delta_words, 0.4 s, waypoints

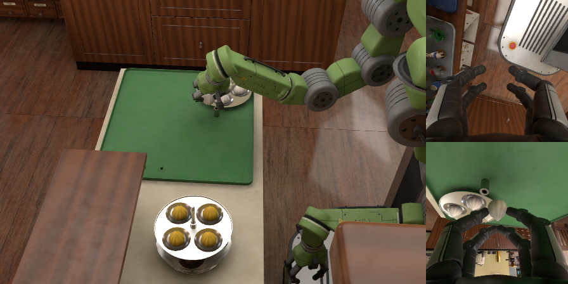R -11 979 1201, -16 82 55, -96 0 -28, 28, tips 19 -21 146, 18 23 146, -18 6 145, -18 -6 145. L 279 1329 782, 0 100 0, 97 0 22, 39, tips 18 27 147, 18 -27 147, -18 -27 147, -18 27 147. Base. Camera 1889, 0 71 71, 100 -1 0

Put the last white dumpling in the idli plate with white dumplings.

R right 46 down 6 away 136 cw 4 close 15t500504499i500493498m500494498r500506498 L right 0 open 1t500500500i500499500m500499500r500500500 B500500500
